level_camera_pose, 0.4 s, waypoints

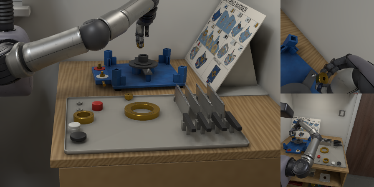R 10 436 1649, 0 100 -1, -10 1 99, 18, tips 13 24 104, 20 55 105, 5 55 105, -9 36 47. Base. Camera 549, 1 36 93, 100 -2 0
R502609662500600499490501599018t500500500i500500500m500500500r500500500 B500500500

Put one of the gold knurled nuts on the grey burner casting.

R501615668501600500477500597004t501515496i499492498m501493498r500500501
